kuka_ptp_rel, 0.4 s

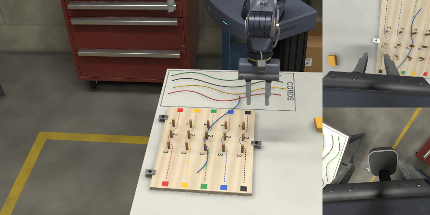R joints -49 44 -13 78 -7 72 41, 438 78 1057, 0 0 -100, 0 -100 0, 110. L joints 34 31 -23 63 -2 59 4, 416 670 1005, 11 18 -98, 83 -56 -1, 40. Torso joints 534. Camera 1081 1672 1973, -27 -73 -63, -91 41 -8

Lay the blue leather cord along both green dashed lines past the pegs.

L: PTP_REL {A1 0.34, A2 -0.18, A3 0.07, A4 0.00, A5 0.36, A6 0.29, A7 -0.14}
